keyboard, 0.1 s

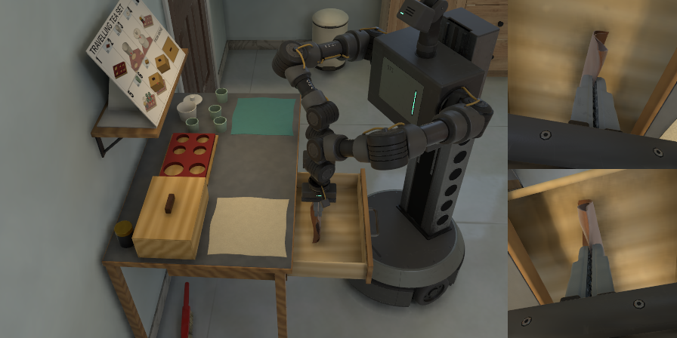R 153 1324 1355, 0 100 0, 100 0 -9, 2. L 137 1324 1195, 0 100 0, -100 0 9, 2. Base. Camera 2083, -4 68 73, 100 6 0

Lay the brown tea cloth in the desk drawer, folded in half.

R> d6 f3 s1 z3 L> d6 f3 z3
